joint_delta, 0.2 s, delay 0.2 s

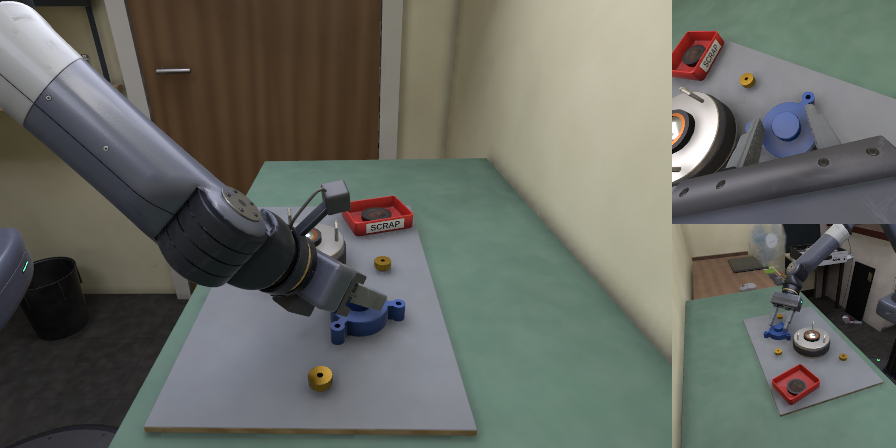R joints 34 55 77 72 43 67, 641 -212 53, 69 32 -65, 43 -90 1, 52. Torso joints 480. Camera 496 -612 365, 25 85 -46, 95 -30 -3

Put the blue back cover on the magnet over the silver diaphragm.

R501503502511499486468
